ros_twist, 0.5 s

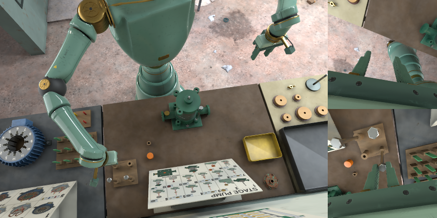R 532 -421 181, 0 -1 -100, -27 -96 1, 17. L 388 356 315, -1 0 -100, -12 -99 0, 52. Base. Camera 727 -230 1078, -34 13 -93, 40 92 -2

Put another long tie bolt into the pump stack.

right_twist: {linear: {x: 0.001, y: 0.000, z: 0.059}, angular: {x: 0.00, y: 0.00, z: 0.00}}
right_gripper: {position: 0.000}
left_twist: {linear: {x: 0.000, y: 0.000, z: 0.000}, angular: {x: 0.00, y: 0.00, z: 0.00}}
left_gripper: {position: 0.052}
cmd_vel: {linear: {x: 0.000, y: 0.000}, angular: {z: 0.000}}
